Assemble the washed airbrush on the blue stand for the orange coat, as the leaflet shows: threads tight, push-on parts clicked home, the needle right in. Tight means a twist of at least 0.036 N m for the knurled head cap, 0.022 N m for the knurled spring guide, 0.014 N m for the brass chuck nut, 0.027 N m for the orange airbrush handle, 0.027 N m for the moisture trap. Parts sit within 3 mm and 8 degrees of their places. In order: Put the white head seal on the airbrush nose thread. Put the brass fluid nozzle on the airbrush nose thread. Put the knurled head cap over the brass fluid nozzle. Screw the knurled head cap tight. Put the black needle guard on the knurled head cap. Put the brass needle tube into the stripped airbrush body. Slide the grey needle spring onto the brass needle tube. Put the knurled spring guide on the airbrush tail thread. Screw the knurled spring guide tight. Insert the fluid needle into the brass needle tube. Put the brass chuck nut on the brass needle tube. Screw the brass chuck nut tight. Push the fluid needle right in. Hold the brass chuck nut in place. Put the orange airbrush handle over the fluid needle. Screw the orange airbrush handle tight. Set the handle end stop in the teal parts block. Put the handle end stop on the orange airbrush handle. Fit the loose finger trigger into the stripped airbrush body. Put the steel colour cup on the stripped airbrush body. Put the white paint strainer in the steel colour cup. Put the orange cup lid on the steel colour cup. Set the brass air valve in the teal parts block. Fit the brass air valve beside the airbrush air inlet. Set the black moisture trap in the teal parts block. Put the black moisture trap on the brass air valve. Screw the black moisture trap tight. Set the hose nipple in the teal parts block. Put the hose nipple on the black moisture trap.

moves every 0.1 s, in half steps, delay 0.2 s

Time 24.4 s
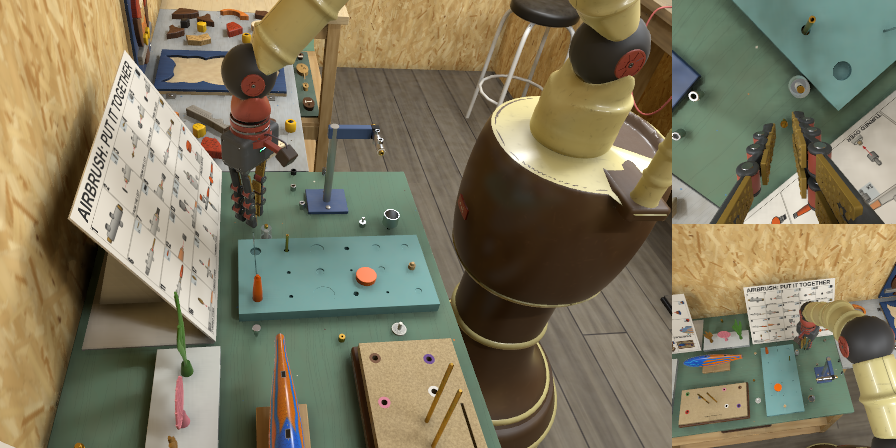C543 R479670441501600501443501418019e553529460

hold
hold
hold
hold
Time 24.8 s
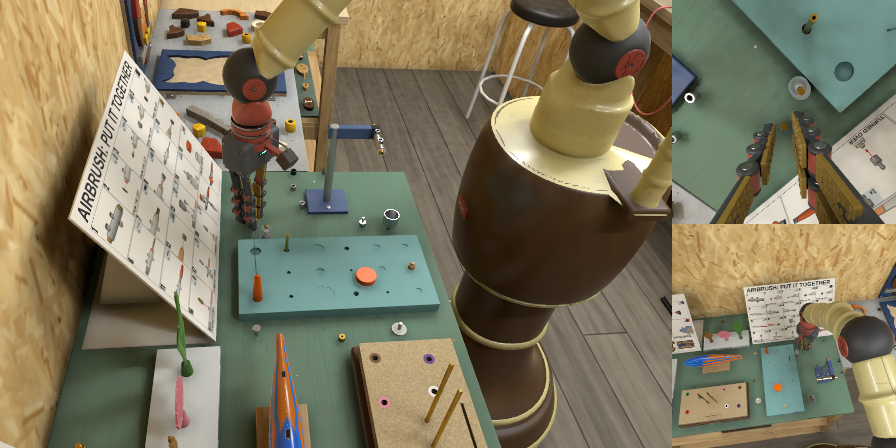C543 R479671441500600500443500418019e553529459

R499498502500500500481
hold
hold
hold
hold
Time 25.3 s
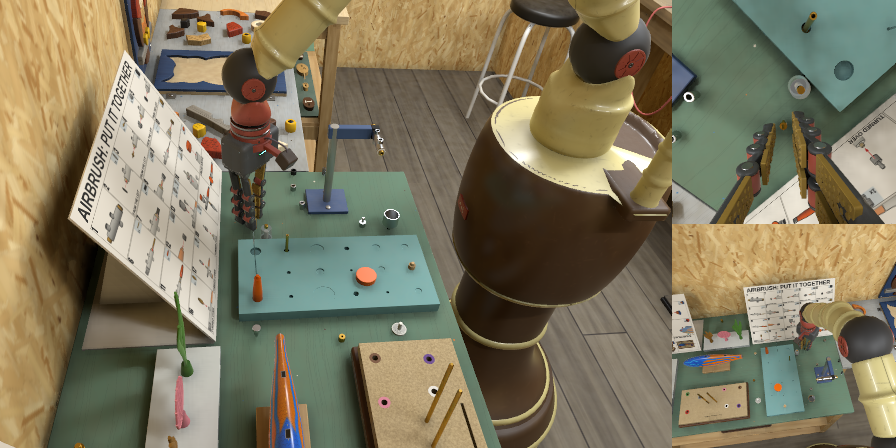C543 R478672441500600500443500418019e553529459

hold
hold
hold
hold
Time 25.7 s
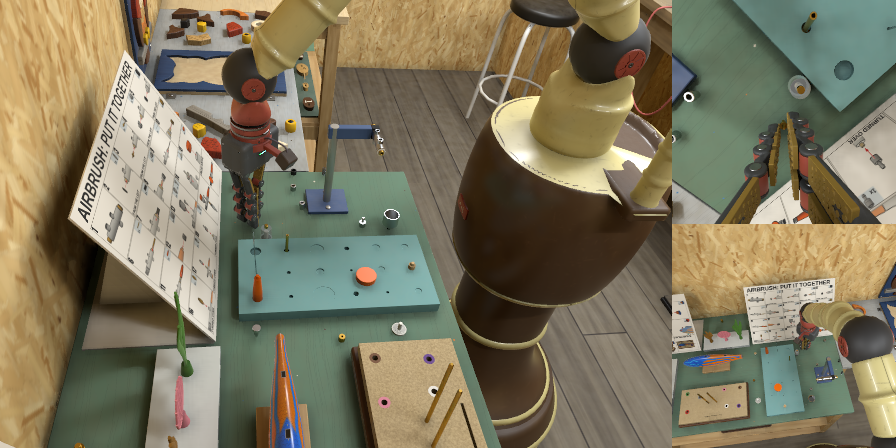C543 R478672441500600500443500418007e553529459

hold
R504480502
R503464504504500500500
R509454509517496501500
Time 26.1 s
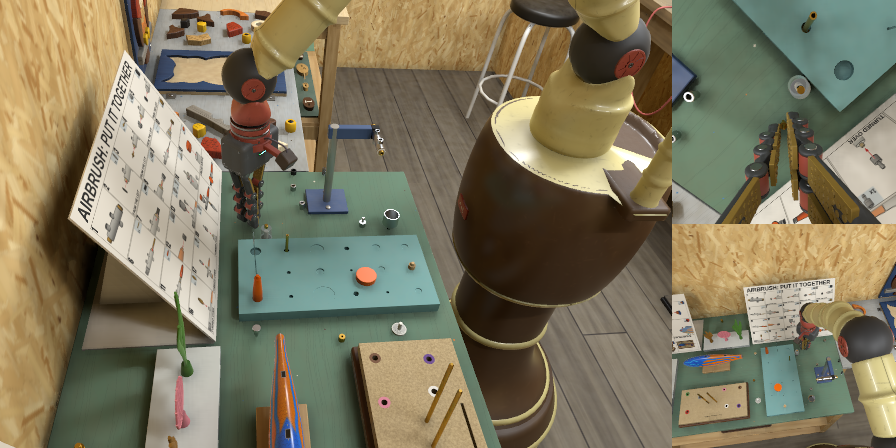C543 R478672441500600500443500418007e553529459

R520458514530492501500
R537454520541490502500
R553444523550490501500
R569438521552490502500
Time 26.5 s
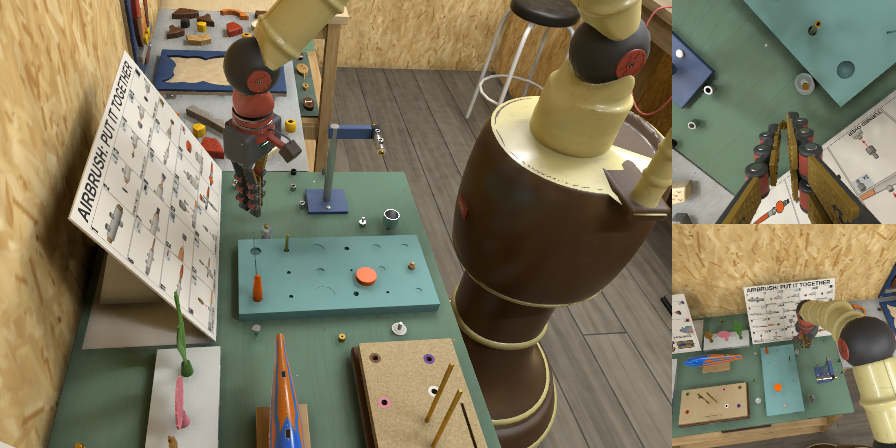C543 R480665443499599510445508417007e557525457

R579438510555490501500
R584442495555492501500
R586450481555492499500
R588460468556492498500
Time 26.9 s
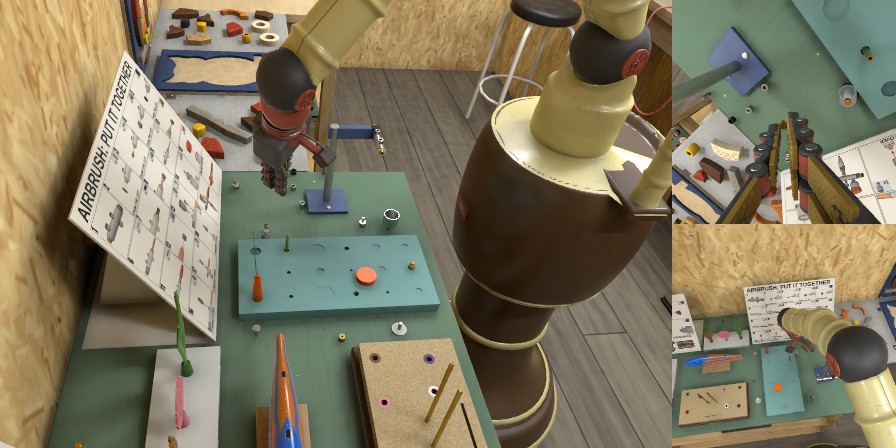C543 R492653446495591542451535420007e567519449

R591466461556494498500
R592468459556494498500
R590468463554494497500
R585470469554496497500
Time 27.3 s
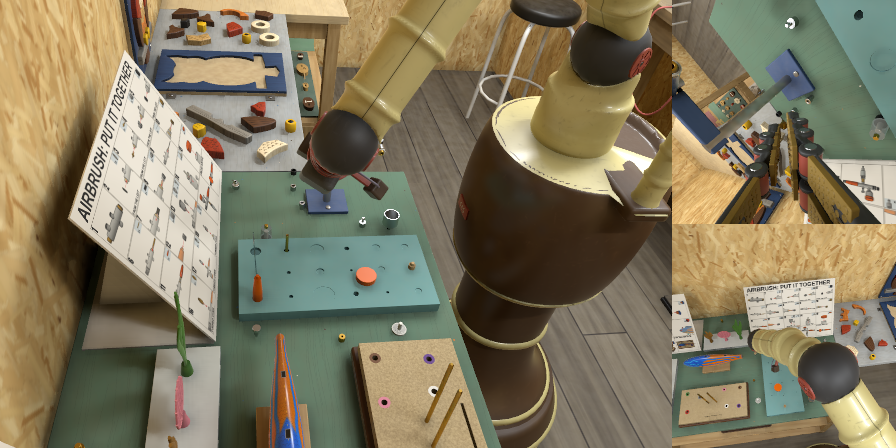C543 R509645440492569572454562436007e574522434

R577472476554496497500
R567476489555496495500
R555478499554494494500
R539484507548496496500
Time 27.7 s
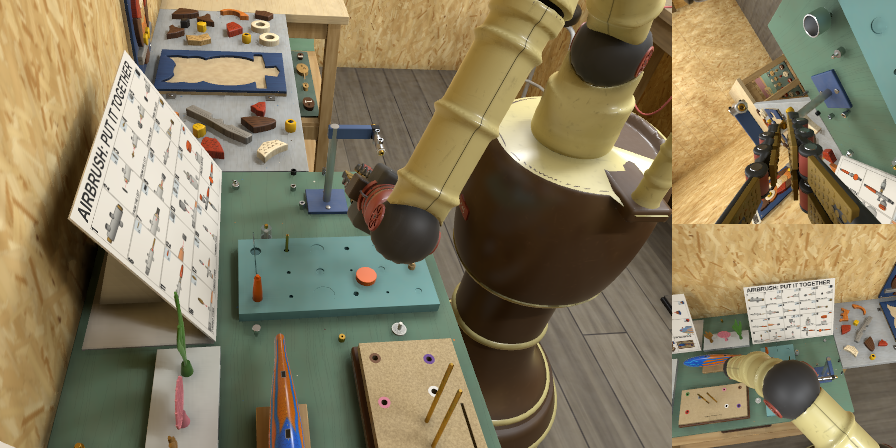C543 R526639433489539592458582461007e578531418

R524488511541496497500
R510492522529498498500
R503496528516498499500
R501496522
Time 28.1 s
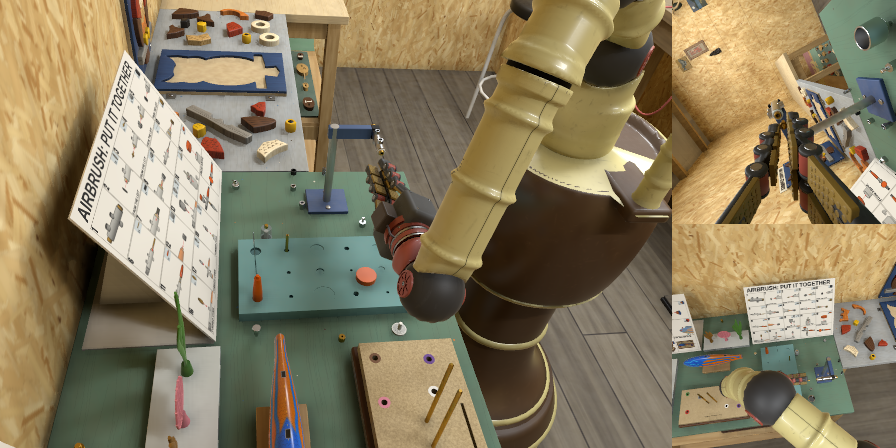C543 R534636432487511599461591485007e579542409

hold
R504496502500500500500
hold
hold
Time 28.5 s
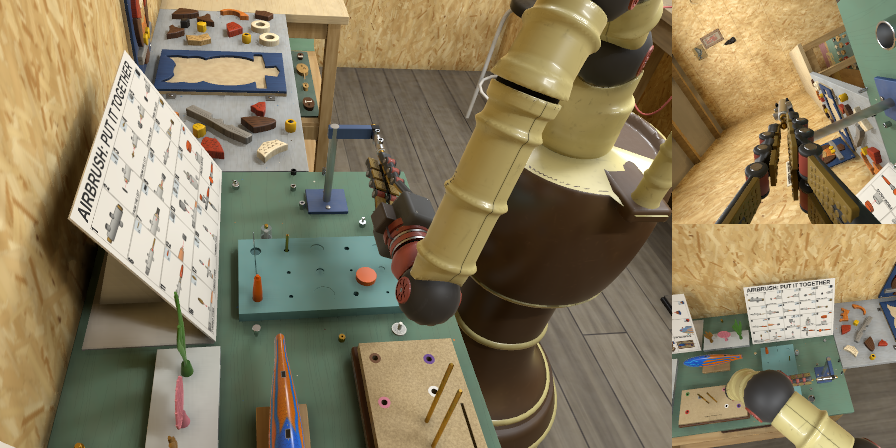C543 R534636436486500599461592494007e577544409

R502498505
R500498509
R501498512
R501498512
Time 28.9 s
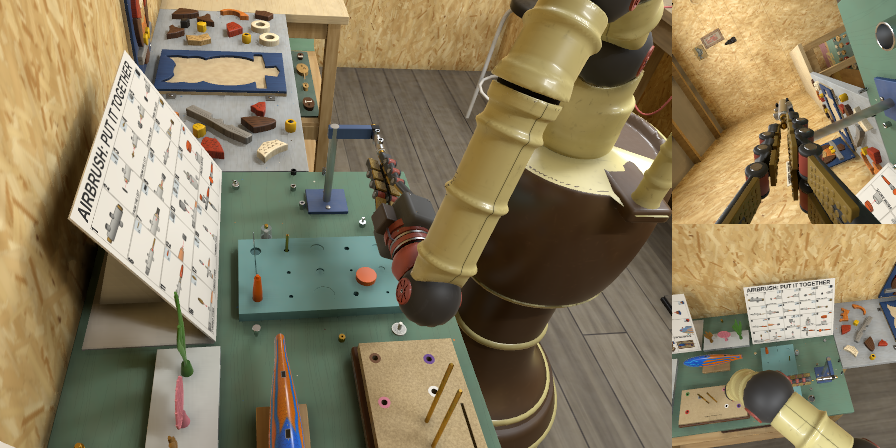C543 R534636436486500599462592494007e577544409

R501496512
R500496509
R500496509
R501498507
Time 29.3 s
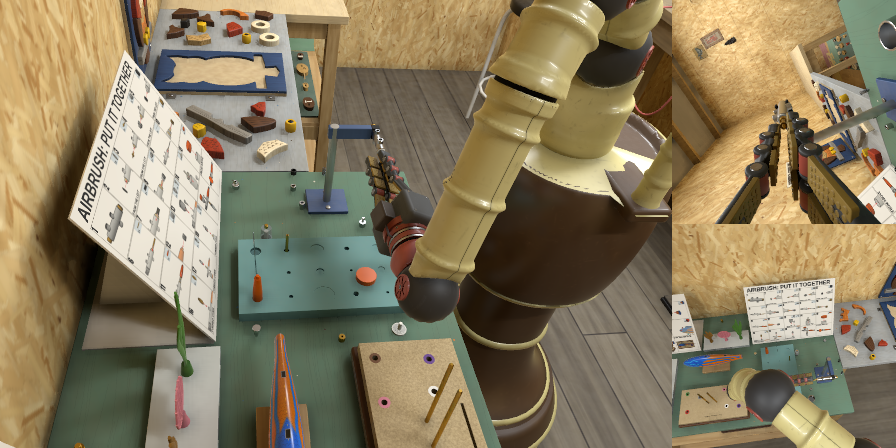C543 R534636438486500599462592494007e577544409

R502496510
R501496512
R500496513
R500498513
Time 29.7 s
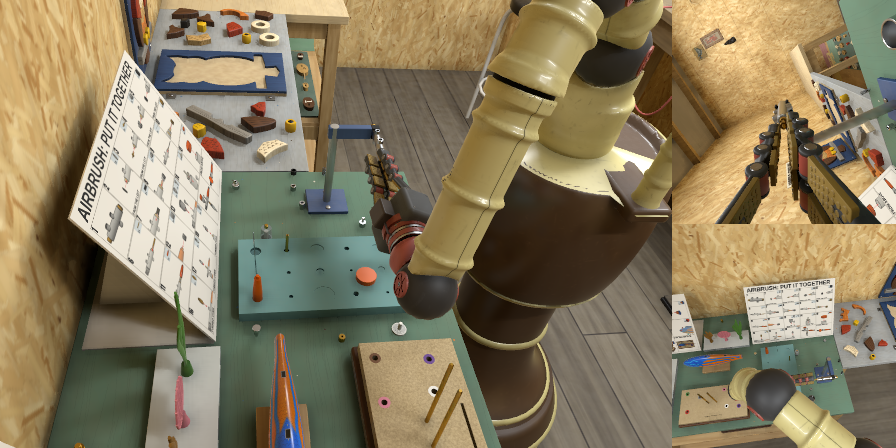C543 R534636439486500599462592494007e576544410

R501498512
R500498513
R500496513
R500496513
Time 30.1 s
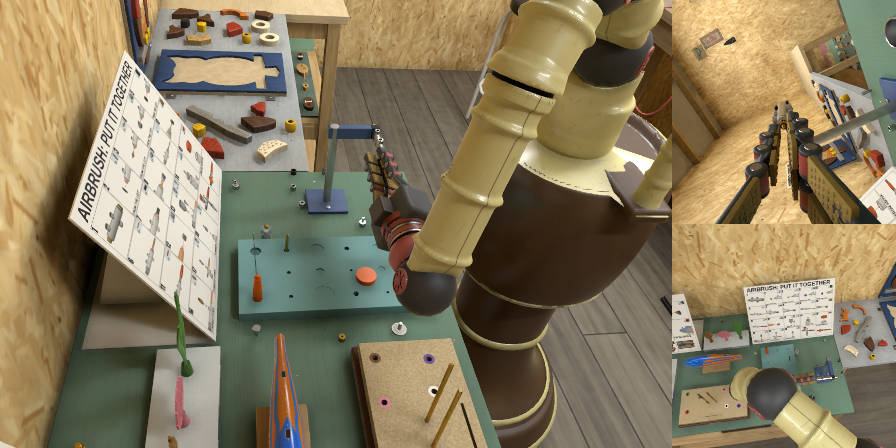C543 R533636440486500599461592494007e576543411

R501498512
R501498512
hold
R503496504
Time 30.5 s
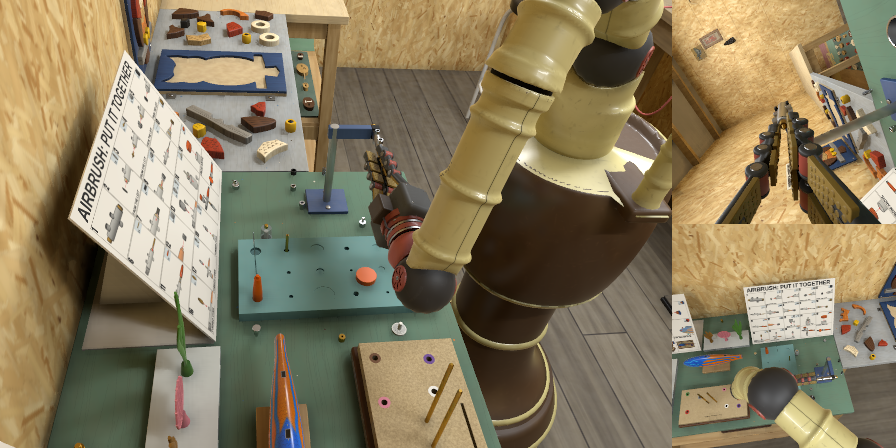C543 R533636441486500599461592494007e576543411

hold
hold
hold
hold
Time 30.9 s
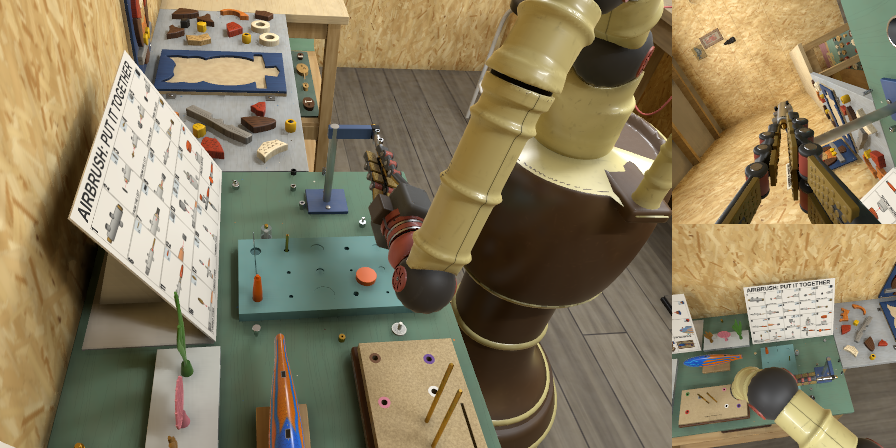C543 R533636441486500599462592494007e576543411

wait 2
R502498505
R501498507
R502498510
R501498512
hold
R500498513
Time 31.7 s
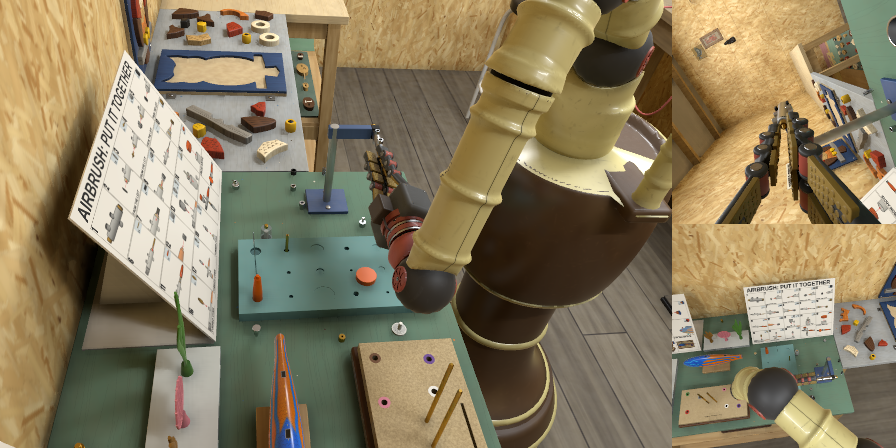C543 R533636441486500599461592494007e576543411

hold
hold
R502498510
R502498505500500500514
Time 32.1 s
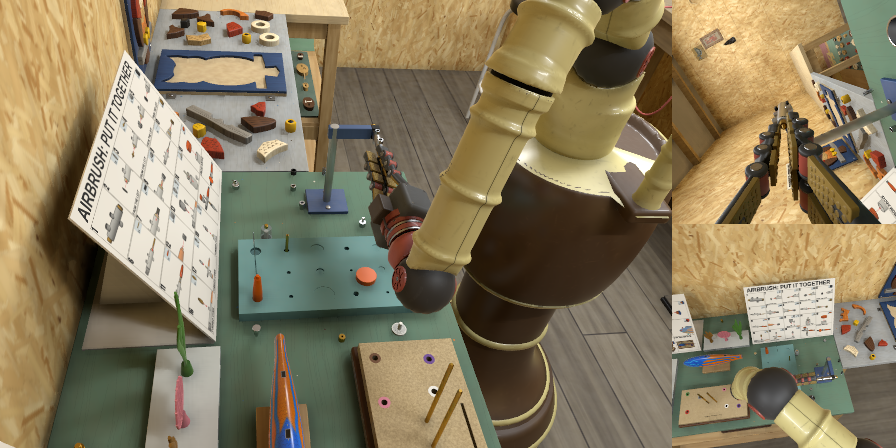C543 R533636441486500599461592494007e576543411

R502498505500500500509
hold
R502498505
hold
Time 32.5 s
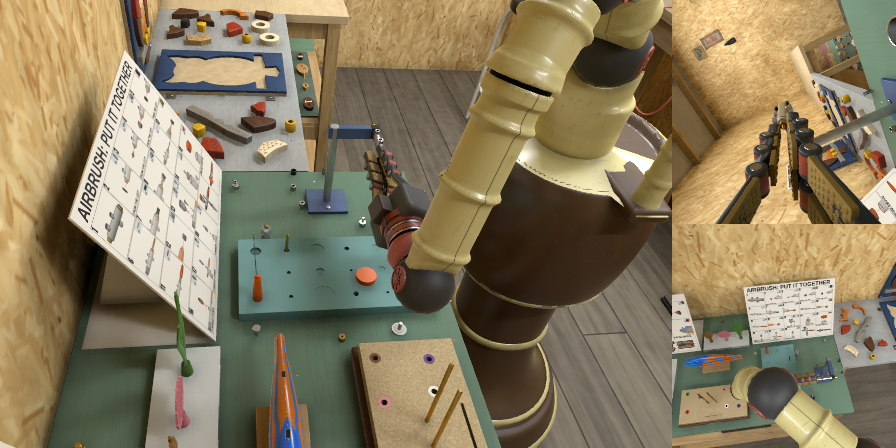C543 R533636441486500599461592494007e576543411

hold
hold
hold
hold
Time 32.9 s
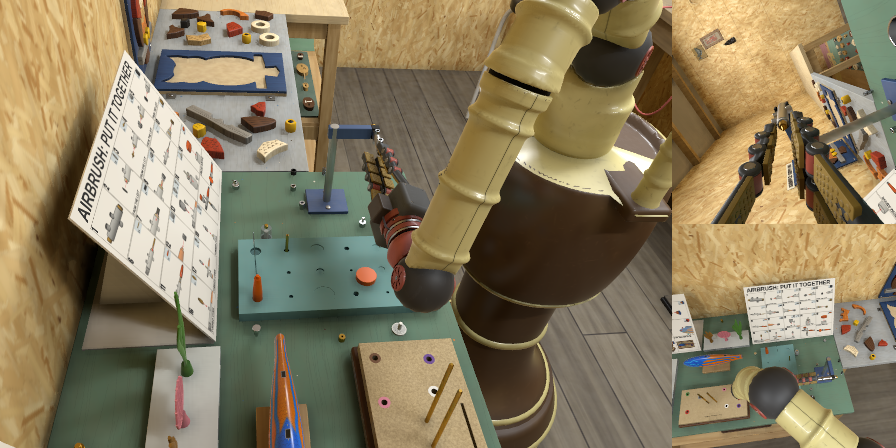C543 R533636442486500599462592494016e576543411

hold
R505496485500500500505
R505498465497500496500
R495512454486500491500
R482528458475502484500
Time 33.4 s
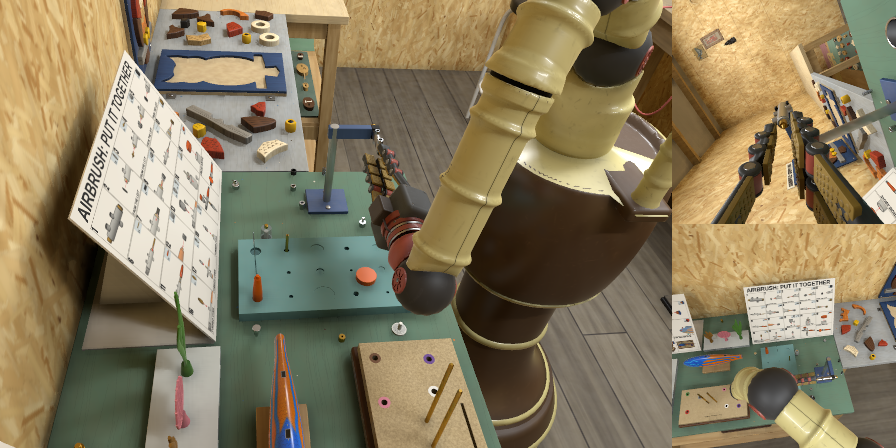C543 R534636440486500599462592494016e576543411

R469548477464504474500
R462562496457504469500
R469562514453502469500
R479552526450500470500
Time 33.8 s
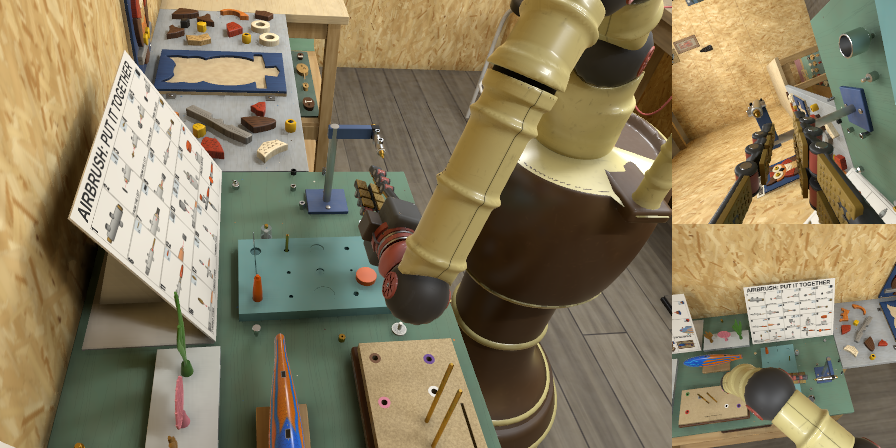C543 R529644432489520597475594478021e576543410

R492538532448500474500
R500528533447498475500
R505520531447496475500
R509514528447496477500
